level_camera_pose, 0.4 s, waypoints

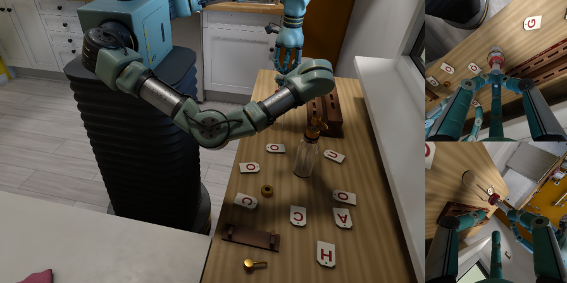R 249 469 827, 1 57 82, -1 -82 57, 46, tips 0 -31 147, 27 16 147, -27 16 147. L 249 455 932, 0 100 0, 29 0 96, 2, tips 0 8 146, 7 -4 146, -9 -5 146. Base. Camera 701, 0 64 77, 100 0 0
R562617457501557582499418557046t500500500i500500500m500500500 L562614483500600500529500596002t500500500i500500500m500500500 B500500500

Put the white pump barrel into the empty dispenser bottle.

R553627440500571571457436564050t500498500i502501500m498501500 L562624483500600500529500596001t500486492i483509489m518510489
